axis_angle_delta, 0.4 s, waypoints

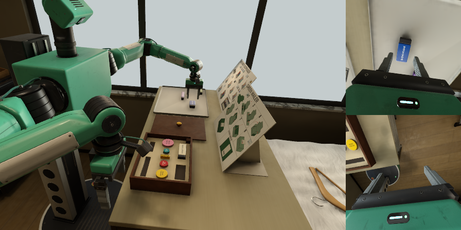R 405 -393 1033, 0 0 -100, 9 -100 0, 110. L 526 538 889, 1 0 -100, -99 -11 -1, 56. Base. Camera 608 -749 1469, -14 86 -49, 98 19 4

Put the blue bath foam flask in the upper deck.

right position: 0.0 0.0 0.0
left position: 0.1 -0.4 -4.2; rotation: -0.70 0.71 -0.05 0.5
base: 0.0 0.0 0.0
